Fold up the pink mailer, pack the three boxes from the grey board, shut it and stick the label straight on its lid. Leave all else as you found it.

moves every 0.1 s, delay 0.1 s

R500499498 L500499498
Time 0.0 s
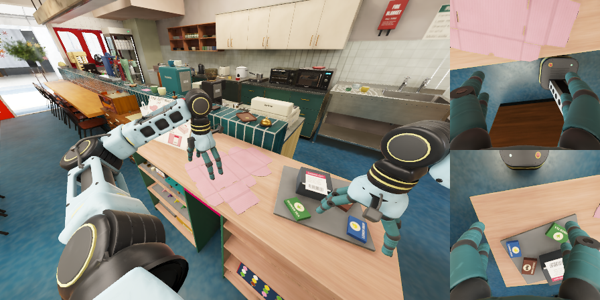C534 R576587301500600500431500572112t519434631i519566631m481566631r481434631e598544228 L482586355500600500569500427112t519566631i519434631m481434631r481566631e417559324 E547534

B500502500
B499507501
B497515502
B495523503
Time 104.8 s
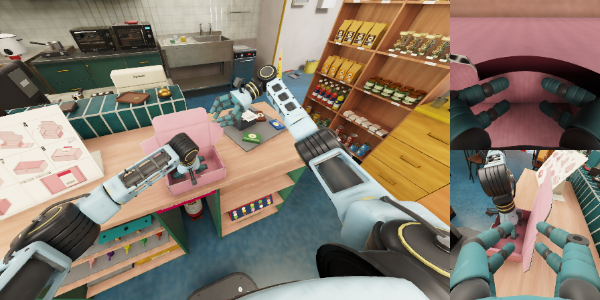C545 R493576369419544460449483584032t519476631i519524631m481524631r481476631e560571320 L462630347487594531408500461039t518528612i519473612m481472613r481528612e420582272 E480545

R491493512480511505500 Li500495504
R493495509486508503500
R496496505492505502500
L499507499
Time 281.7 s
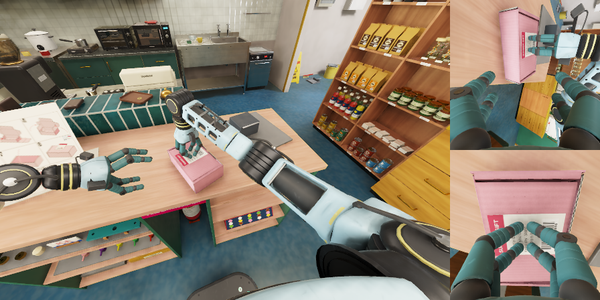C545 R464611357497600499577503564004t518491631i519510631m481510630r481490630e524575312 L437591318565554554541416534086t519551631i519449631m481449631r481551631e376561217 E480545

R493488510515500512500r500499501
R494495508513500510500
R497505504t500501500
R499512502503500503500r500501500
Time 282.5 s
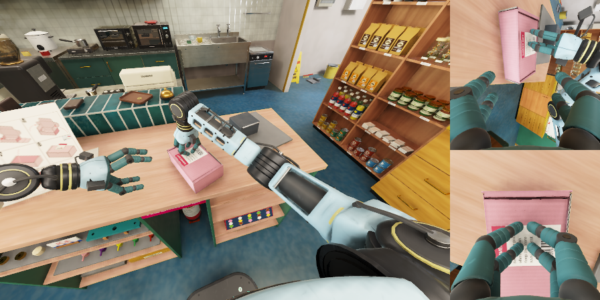C545 R461610361485598515577502564004t518490631i519510631m481511631r481490631e530581313 L437590318565554554541416534086t519551631i519449631m481449631r481551631e375561217 E480545

R500493499494500495500
R493492484489500491500
R487494469486500489500
R488501468489500490500
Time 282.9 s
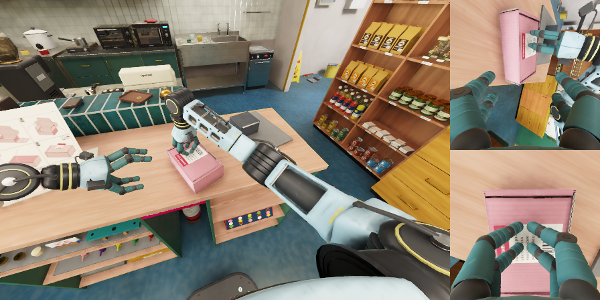C545 R460609356493600504577503564004t518490631i519510631m481510631r481490631e524575311 L438591318565554554541416535086t519551631i519449631m481449631r481551631e376560216 E480545

R493508479
R498513491
R501516498
R502514499499500500500t500499500r500499500
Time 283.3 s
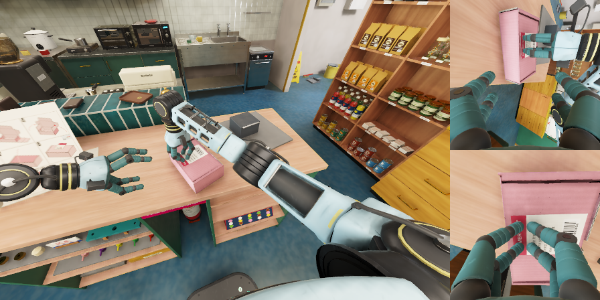C545 R458611352498600499577502564003t518491631i519510631m481510631r481491631e521574310 L438590318565554554541416534086t519551631i519449631m481449631r481551631e376561217 E480545

R502512499500500500500
R502503499502500502500t500498500r500498501
R502493499505500505500t500497501m500500501
R500490502508500508500r500497502
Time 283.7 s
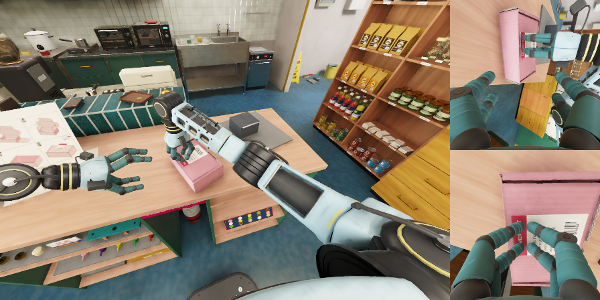C545 R458611352497600500577502564004t519491631i519510631m481510630r481491630e520574310 L437591318565554554541416534086t519551631i519449631m481449631r481551631e376561217 E480545

R498489505511500510500t500499500
R496491506512501510500t500501500r500499500
R495494506512501510500r500501500
R496501505
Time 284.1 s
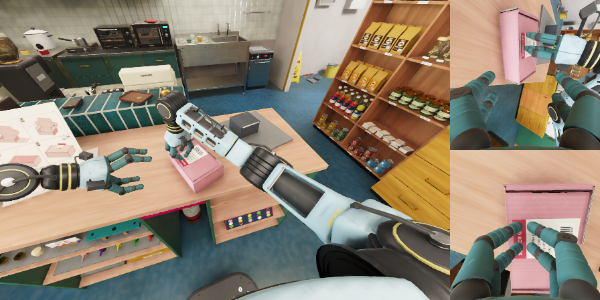C545 R456608353487599511577503564005t519489631i519510631m481510631r481489631e525579310 L438590318565554554541416534086t519551631i519449631m481449631r481551631e376560216 E480545

R498509503505500504500 L501500500
R500514501
R501516500
R502515500
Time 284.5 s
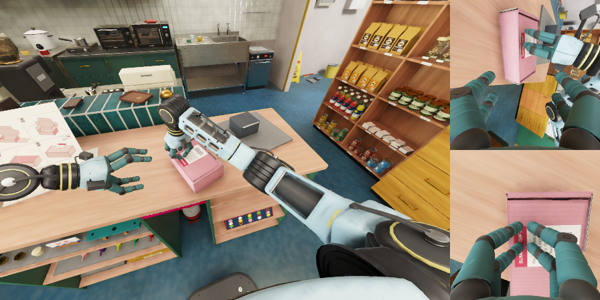C545 R455609354482597517577503564004t519490631i519510631m481510631r481490631e527583310 L438590318565554554541416534086t519551631i519449631m481449631r481551631e376561217 E480545

R502513500r500499500
R502502500e502498502
R503488500500500500500t500494500i500506500m500506500r500492501
R510472497504500504500t500482500i500518500m500521500r500478501
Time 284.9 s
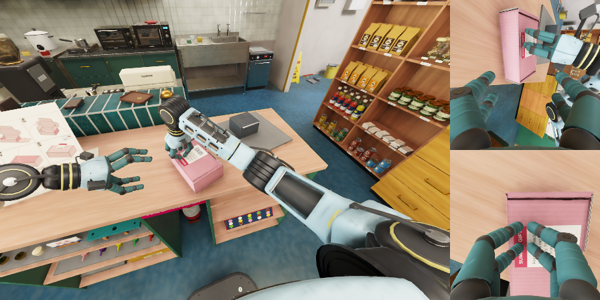C545 R455609355483597517577502564007t519489631i519512631m481511631r481489630e528582310 L437591318565554554541416535086t519551631i519449631m481449631r481551631e376561217 E480545

R520458492509500507500t500476500i500526500m500531499r500468499
R535458482512500509500t500479500m500522500r500478500
R548467473513500509500m500511500r500489500e551526501
R557475467513501509500r500498500e564522502
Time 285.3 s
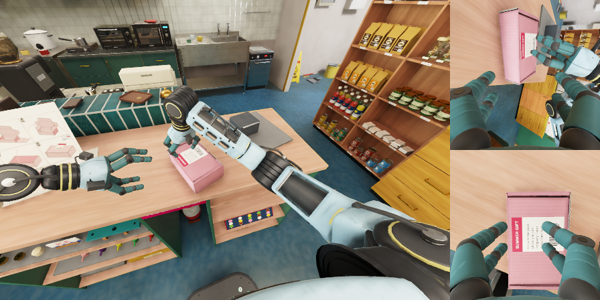C545 R461598352476593526577502564053t519465631i519534631m481536631r481463631e534584312 L438591318565554554541416534086t519551631i519449631m481449631r481551631e376561216 E480545

R561480465513501509500e575510503
R562482463513500508500e581500502
R559484463512500507500e575496497
R543489471e553495496
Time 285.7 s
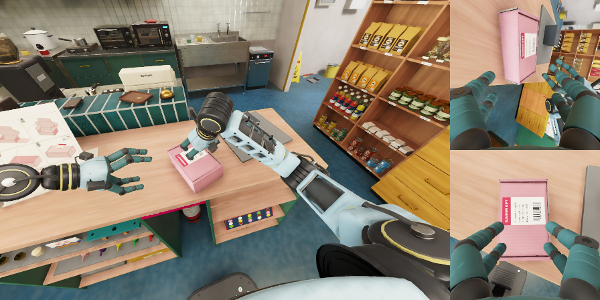C545 R480591342466585541577500564059t519462631i519537631m481538631r481462631e556590312 L437591318565554554541416534086t519551631i519449631m481449631r481551631e376561216 E480545

R524494483504500502500e528497496
hold
R503499498
hold
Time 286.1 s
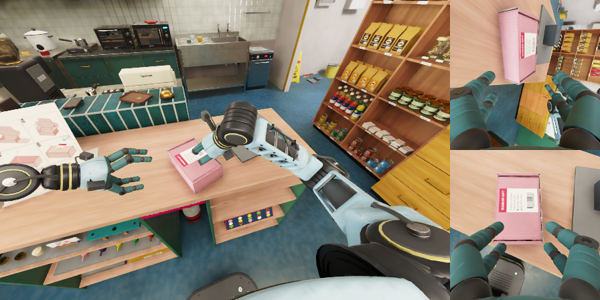C545 R488589336464582545577499564059t519462631i519537631m481538631r481462631e569589311 L437591318565554554541416534086t519551631i519449631m481449631r481551631e376561217 E480545

hold
hold
hold
L501499499
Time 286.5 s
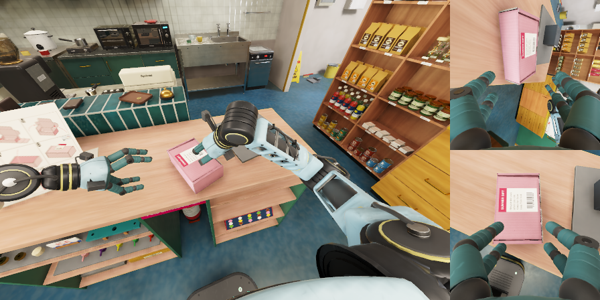C545 R488589336464582545577499564059t519462631i519537631m481538631r481462631e569589311 L437591318565554554541416534086t519551631i519449631m481449631r481551631e375561216 E480545

L501499498
hold
hold
hold
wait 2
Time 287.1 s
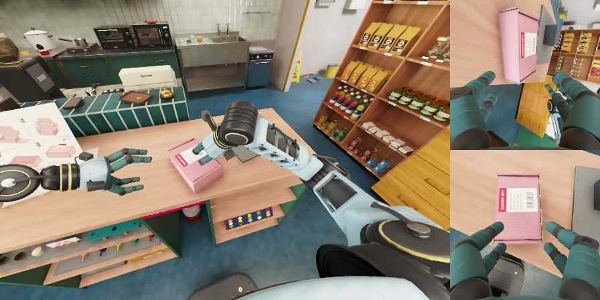C545 R488589336464582545577499564059t519462631i519537631m481538631r481462631e569589311 L437591318565554554541416534086t519551631i519449631m481449631r481551631e375561216 E480545

hold
hold
hold
hold
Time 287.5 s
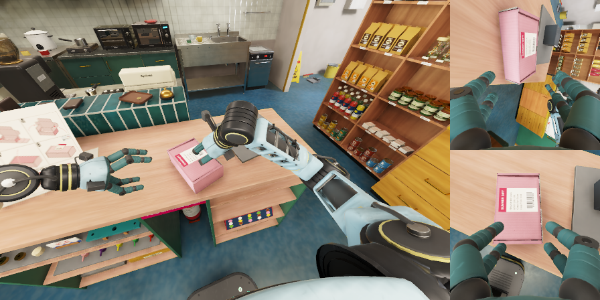C545 R488589336464582545577499564059t519462631i519537631m481538631r481462631e569589311 L437591318565554554541416534086t519551631i519449631m481449631r481551631e375561216 E480545

hold
hold
hold
hold
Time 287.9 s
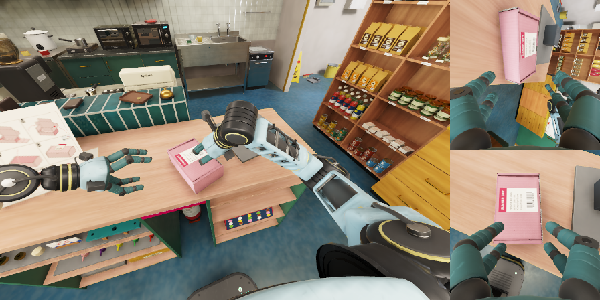C545 R488589336464582545577499564059t519462631i519537631m481538631r481462631e569589311 L437591318565554554541416534086t519551631i519449631m481449631r481551631e375561216 E480545

done
